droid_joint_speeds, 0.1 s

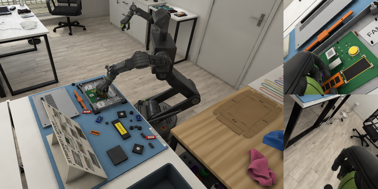R joints 92 106 -65 103 120 -87 -37, 304 -478 206, 0 0 -100, 76 64 0, 17, tips 17 24 107, 17 70 108, 7 43 74, -10 40 66, -21 39 59. L joints -50 134 28 118 57 -56 109, 479 306 25, -1 1 -100, -87 -48 0, 10, tips 18 -29 107, 18 -63 108, 6 -44 65, -10 -42 58, -22 -41 53. Torso joints 257. Base. Camera 333 1417 954, -10 -76 -64, -99 7 7

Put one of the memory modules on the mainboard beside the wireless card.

[0.00, 0.00, 0.00, 0.00, 0.00, 0.00, 0.00, 0.82, 0.000, 0.000, 0.000, 0.000, 0.000, 0.000, 0.000, 0.000, 0.000, 0.000, 0.000, 0.000, 0.000, 0.000, 0.000, 0.02, -0.01, 0.00, 0.02, 0.00, -0.01, 0.00, 1.00, 0.000, 0.000, 0.000, 0.000, 0.000, 0.000, 0.000, 0.000, 0.000, 0.000, 0.000, 0.000, 0.000, 0.000, 0.000, 0.000, 0.000, 0.000, 0.00]
